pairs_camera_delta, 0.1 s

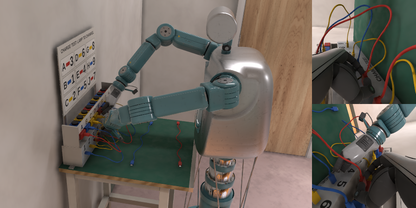R -260 41 1502, -60 68 42, -13 44 -89, 4, tips 19 33 106, 19 59 107, 7 45 63. L -272 150 1496, -68 58 45, -25 39 -89, 3, tips 21 -34 106, 18 -59 108, 6 -45 62. Base. Camera 847, 5 -90 -43

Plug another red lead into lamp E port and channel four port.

R: position x=-8 y=-1 z=+2 rotation rx=+0.1 ry=+0.2 rz=+0.2 grip=-4 thumb thumb_x=-2 thumb_y=+16 thumb_z=-9 index index_x=+3 index_y=-14 index_z=-8 middle middle_x=+0 middle_y=+0 middle_z=+0 | L: position x=-7 y=+1 z=+0 rotation rx=-0.1 ry=-0.3 rz=-0.1 grip=-3 thumb thumb_x=-1 thumb_y=-17 thumb_z=-10 index index_x=+4 index_y=+17 index_z=-10 middle middle_x=+0 middle_y=+0 middle_z=+0 | base forward=+0 left=+0 turn_left=+0.0
